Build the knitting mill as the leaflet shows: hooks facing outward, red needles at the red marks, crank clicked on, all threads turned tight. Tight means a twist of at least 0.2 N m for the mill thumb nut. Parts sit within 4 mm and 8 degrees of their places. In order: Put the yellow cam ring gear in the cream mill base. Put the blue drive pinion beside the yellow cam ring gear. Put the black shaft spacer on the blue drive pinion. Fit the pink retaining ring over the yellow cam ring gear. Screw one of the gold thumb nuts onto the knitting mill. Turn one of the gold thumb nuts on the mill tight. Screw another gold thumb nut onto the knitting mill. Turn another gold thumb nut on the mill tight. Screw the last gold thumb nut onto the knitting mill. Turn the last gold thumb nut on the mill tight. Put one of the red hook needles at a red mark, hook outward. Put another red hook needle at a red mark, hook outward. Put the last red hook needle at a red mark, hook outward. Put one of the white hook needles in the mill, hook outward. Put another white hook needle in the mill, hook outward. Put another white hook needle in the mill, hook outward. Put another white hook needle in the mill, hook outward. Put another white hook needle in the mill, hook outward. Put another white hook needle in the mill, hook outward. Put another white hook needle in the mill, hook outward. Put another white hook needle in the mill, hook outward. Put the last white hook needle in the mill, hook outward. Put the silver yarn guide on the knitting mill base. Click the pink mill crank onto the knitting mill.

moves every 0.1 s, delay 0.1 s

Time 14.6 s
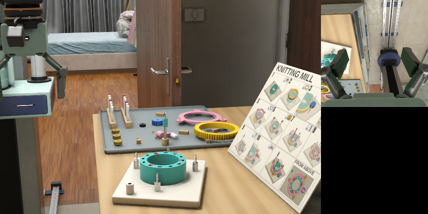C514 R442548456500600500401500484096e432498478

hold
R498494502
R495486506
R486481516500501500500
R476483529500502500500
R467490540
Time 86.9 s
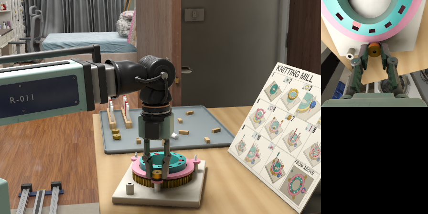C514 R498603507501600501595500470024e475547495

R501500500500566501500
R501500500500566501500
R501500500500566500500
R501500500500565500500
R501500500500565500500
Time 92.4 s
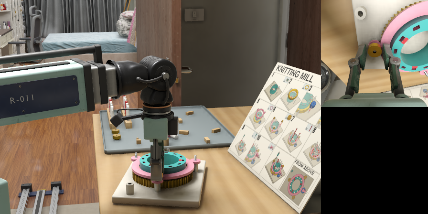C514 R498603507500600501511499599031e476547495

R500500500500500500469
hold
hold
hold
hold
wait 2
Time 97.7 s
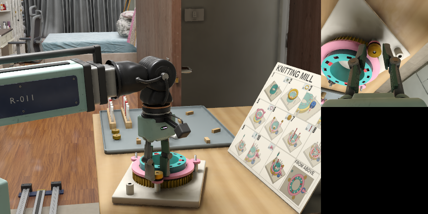C514 R498603507500600501429500430031e475547495

R500500500500434500500
R500500500500434500500
R500500500500435500500
R500500500500435500500
R500500500500435499500
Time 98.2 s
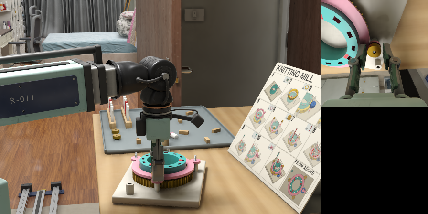C514 R498603507500600500520501402031e476547495

R500500500500435499500
R500500500500435499500
R500500500500435500500
R500500500500434500500
R500500500500434500500
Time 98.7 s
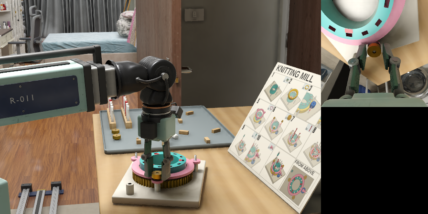C514 R498603507500600501592500461031e475547495

R500500500500435500500
R500500500500435500500
R500500500500435499500
R500500500500434499500
R500500500500434499500
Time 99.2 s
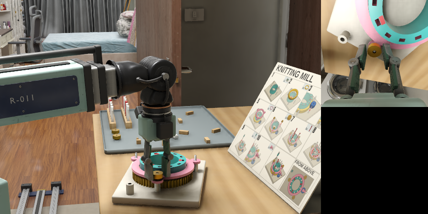C514 R498603507500600500583500555031e476547495

R500500500500435500500
R500500500500439500500
R500500500500457500500
R500500500500477500500
hold
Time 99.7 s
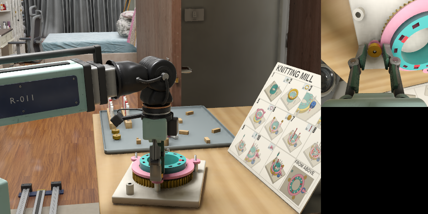C514 R498603507500600500514500599031e476547495

hold
hold
R500500500500500500469
hold
hold
hold
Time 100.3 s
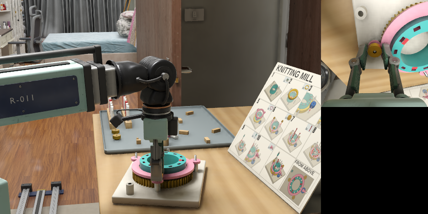C514 R498603507500600501510500599024e476547495

hold
hold
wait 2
R500500500500522500500
R500500500500544500500
R500500500500559500500
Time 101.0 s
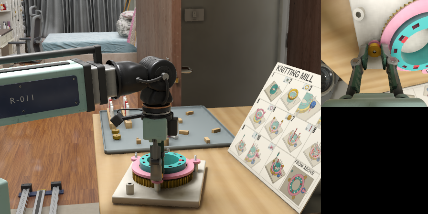C514 R498603507500600500523500597024e476547495

R500500500500563500500
R500500500500565500500
R500500500500565500500
R500500500500565501500
R500500500500565501500
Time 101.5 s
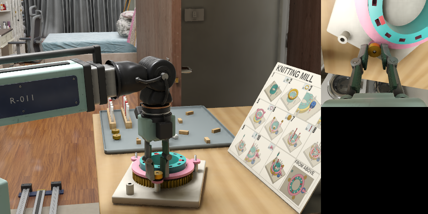C514 R498603507500600500593500538024e475547495

R500500500500565501500
R500500500500565501500
R501500500500565501500
R501500500500565501500
R501500500500565500500
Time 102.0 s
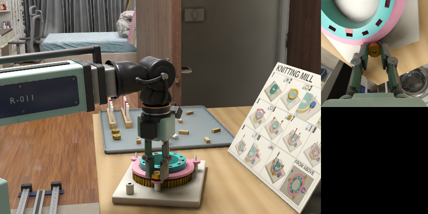C514 R498603507500600500583500445024e475547496

R501500500500565500500
R501500500500566500500
R501500500500566500500
R501500500500565500500
R501500500500565500500
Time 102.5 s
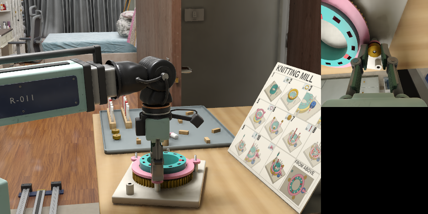C514 R498603507500600500500500400024e475547496

R501500500500565500500
R501500500500565500500
R501500500500565500500
R501500499500565500500
R501500499500565500500
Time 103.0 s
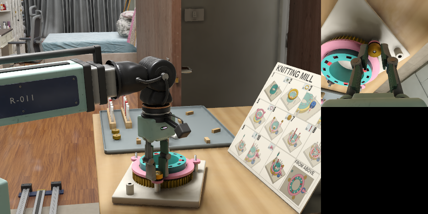C514 R498603507500600500417500444024e475548496

R501500499500563500500
R501500499500552500500
R500500499500539500500
R500500499500530500500
R500500499500527500500
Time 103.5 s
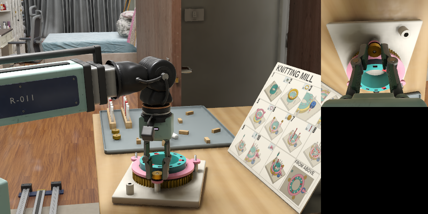C514 R498603507500600500402500519024e475548496

R500500499500526500500
R500500499500524500500
R500500499500517500500
hold
hold
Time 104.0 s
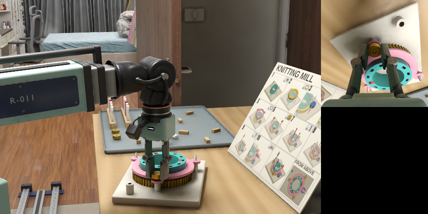C514 R498603507500600500413500549024e475548496

hold
hold
R500500499500501500510
R500500499500501500507
hold
hold
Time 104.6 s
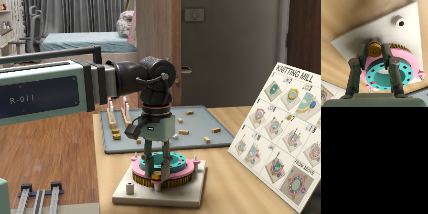C514 R498603507500600500414500551034e475548496

R500494501
R500483501
R498475507500497500507
R495474517500493501500
R492480527500487501500
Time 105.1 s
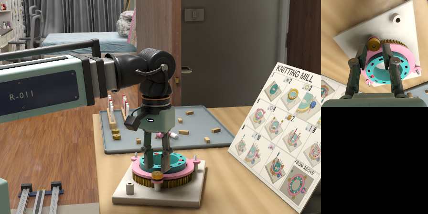C514 R497597508500600500413500550031e475544496

R490489535500482500500
R488497540500479500500
R486501544500478500500
R486503546501477500500
R486504546501477500500
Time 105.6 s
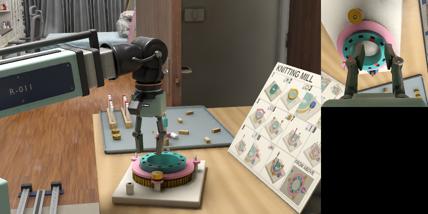C514 R493594524500600500403500524038e473540508

R486504546501477500500
R486504547500477500500
R486503547500477500500
R486503547500478500500
R486503546501478501500
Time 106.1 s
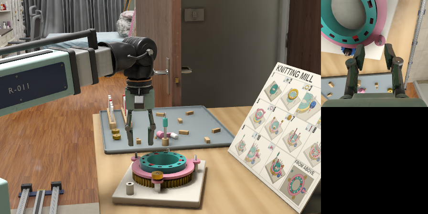C514 R486596544500600500401500489038e469541526

R486504546501477501500
R486504547500477501500
R486504547500477500500
R486503547500477500500
R486503546501477500500
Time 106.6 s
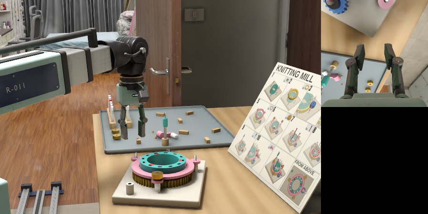C514 R480597565500600500410500456038e465542544

R486503546501477500500
R486504547501478500500
R486504547500478500500
R486504547500477500500
R486504546500477500500
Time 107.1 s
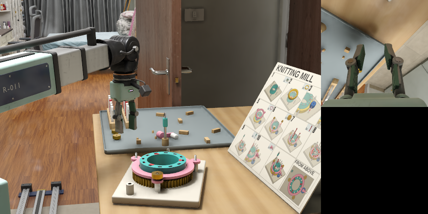C514 R474599585500600500430500428038e461543562

R486504546500477501500
R485504546500477501500
R486504546500477500500
R487505543501478500500
R488508539501479500500
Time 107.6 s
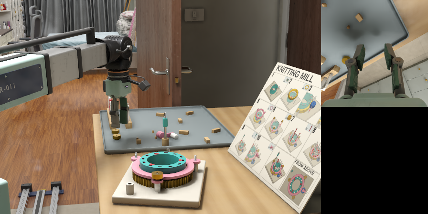C514 R468601605500600499459500409038e457545581

R491514531500483500500
R493521522500490500500
R496521513
R498514506
hold
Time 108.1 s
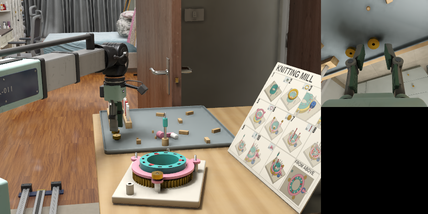C514 R464608616500600499477499403038e454550593

hold
hold
R500507500
R500513500500501500500
R500516500
R499514500
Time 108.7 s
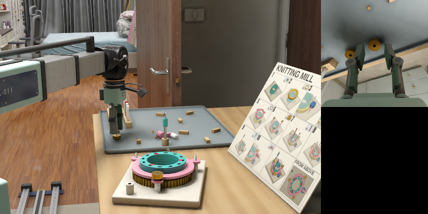C514 R464610616500600500477500403038e454553594

R499510500
R500507500
hold
hold
hold
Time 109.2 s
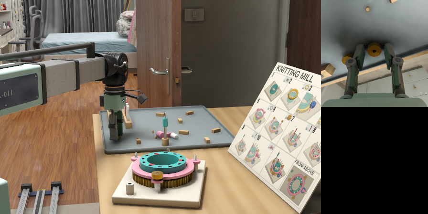C514 R464614616500600500476500403038e454557594

R500500500500500500462
hold
hold
hold
hold
hold
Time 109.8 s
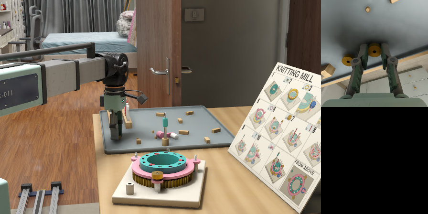C514 R464615617500600500476500403024e454557594

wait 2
R500489500
R501478499
R505469493500497500500
R510468486500493500500
R514475479500487500500
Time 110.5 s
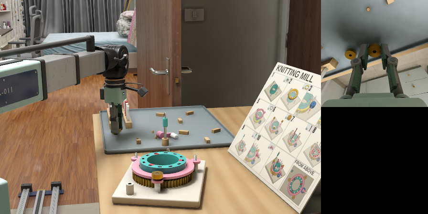C514 R465607615500600500478500402024e454552593

R517483476500482500500
R519490473500478500500
R521493471500477500500
R523494469500477500500
R523495468500477500500
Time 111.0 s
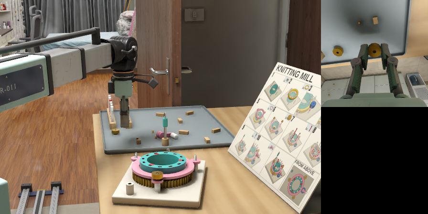C514 R473601604500600500506500400024e460545583

R523495468500477500500
R523495468499477500500
R523495468499477500500
R523495468499477500500
R523495468500477500500
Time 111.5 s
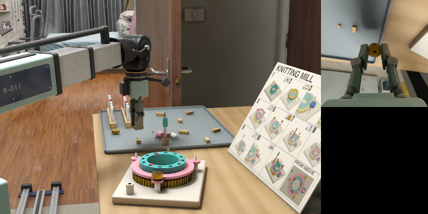C514 R483599590500600500540500408024e469543571

R523495468500477499500
R523495468500477499500
R523495468500476500500
R523495468500476500500
R523495468500477500500
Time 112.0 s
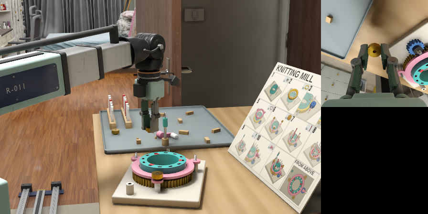C514 R493596576500600500570500428024e477542558

R523495468500477500500
R523495468499477500500
R523495468499477499500
R523495468500477499500
R523495468500477500500
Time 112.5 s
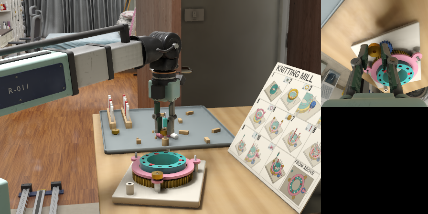C514 R503594562500600500590500456024e485540546

R523495468500477500500
R523495468499477500500
R523495468500477499500
R523495469500477499500
R521496470500477500500
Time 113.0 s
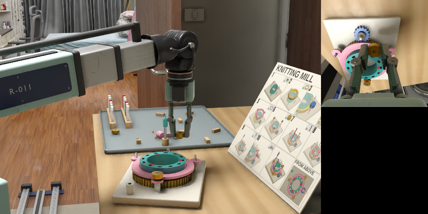C514 R514592548500600500599500490024e493538534

R519499473499477500500
R517504476499479500500
R513514482500486500500
R509521487
R505518493
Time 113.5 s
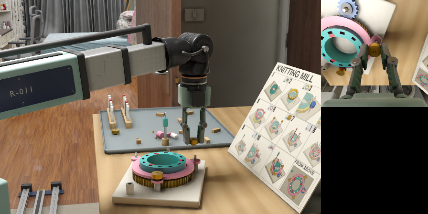C514 R521594538500600500598500519024e500539525

hold
R501502499
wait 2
R500501500
R500502501
R499504501
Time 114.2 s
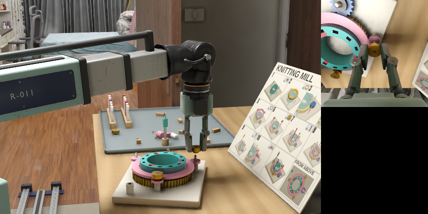C514 R522598537500600500598500519024e501543523

R499504501
R499505501
R500506500
R500507500
R500506500
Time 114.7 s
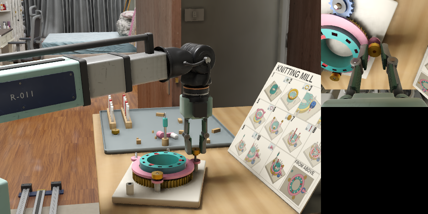C514 R522600537500600500598500519024e501544524

R500506500
R500506500
R500505500
hold
R500500500
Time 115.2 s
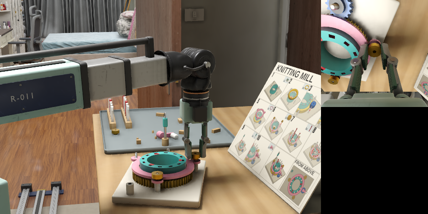C514 R522602537500600500598500519024e501546523

hold
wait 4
R500500501500523500500
R500500501500545500500
R500500501500562500500
R501500501500567500500
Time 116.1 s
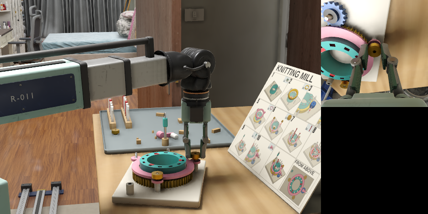C514 R522602537500600500599500488024e501546523

R501500501500568500500
R501500501500568500500
R501500501500569500500
R501500501500569500500
R501500501500569501500
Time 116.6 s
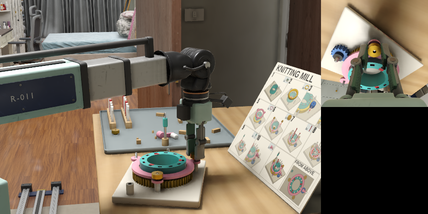C514 R522602537500600500541500409024e501546523

R501500501500569501500
R502500501500569501500
R502500501500568500500
R502500500500568500500
R502500500500569500500
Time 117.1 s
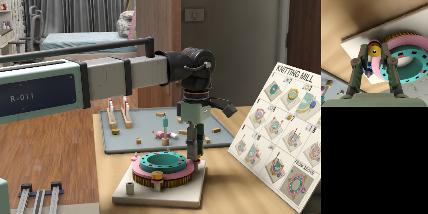C514 R522602537499600500443500418024e501546523

R502500500500569500500
R502500500500569500500
R502500500500569500500
R501500500500569500500
R501500500500569501500
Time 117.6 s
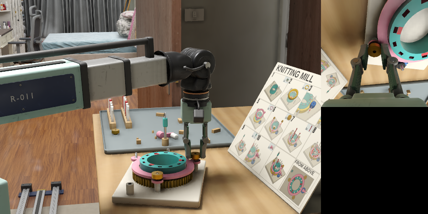C514 R522602537500600501400500507024e501546523

R501500500500565501500
R501500500500546501500
R501500500500524500510
R501500500500508500507
hold
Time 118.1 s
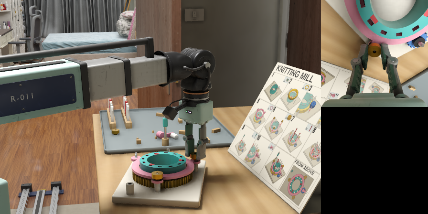C514 R522602537500600501429500570025e501546523

hold
hold
hold
R500500500500496500500
R500500500500478500500
R500500500500457500500
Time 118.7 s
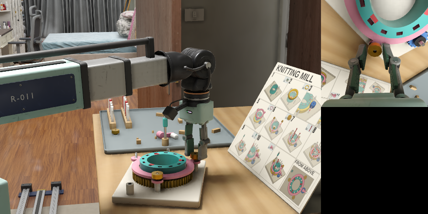C514 R522602537500600501428499570031e501546523

R500500500500442500500
R500500500500437500500
R500500500500435500500
R500500500500435500500
R500500500500435500500
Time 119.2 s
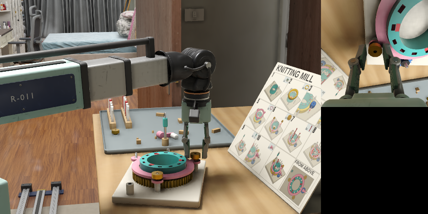C514 R522602537500600500400500499031e501546523

R500500500500435500500
R500500500500435500500
R500500500500434500500
R500500500500434500500
R500500500500435500500
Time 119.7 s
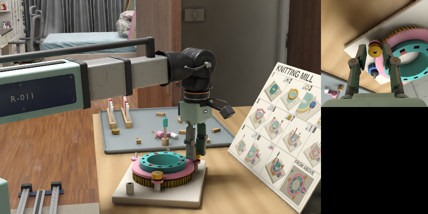C514 R522602537500600500445500416031e501546524

R500500500500435500500
R500500500500435500500
R500500500500435500500
R500500500500435500500
R500500500500434500500
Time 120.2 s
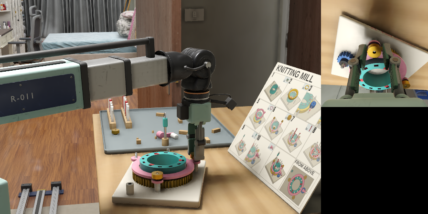C514 R522602537500600500539500408031e501546524

R500500500500434500500
R500500500500435500500
R500500500500435500500
R500500500500435500500
R500500500500434500500
